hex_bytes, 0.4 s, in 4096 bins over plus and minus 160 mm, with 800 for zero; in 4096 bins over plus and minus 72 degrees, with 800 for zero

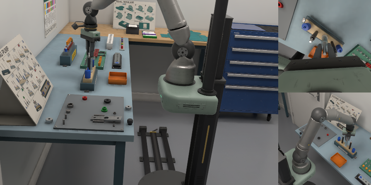R -223 443 1617, 0 100 0, -68 0 74, 19. Base. Camera 598, 3 37 93, 100 -7 0

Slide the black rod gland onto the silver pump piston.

8008006BB800800800D39800800800
